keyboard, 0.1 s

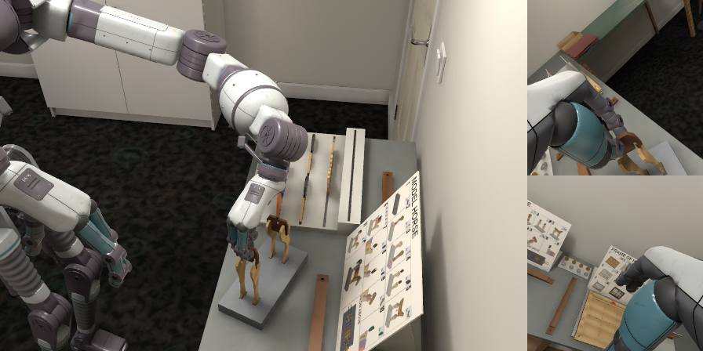R -279 620 551, 1 100 0, 95 0 -30, 119, tips 21 -14 152, 30 130 154, 6 130 155. L -53 953 874, -3 100 -5, 48 6 88, 0, tips 21 -49 153, 34 -68 155, 8 -69 154. Base. Camera 1152, -1 65 76, 100 2 0

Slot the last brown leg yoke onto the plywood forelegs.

L> f3
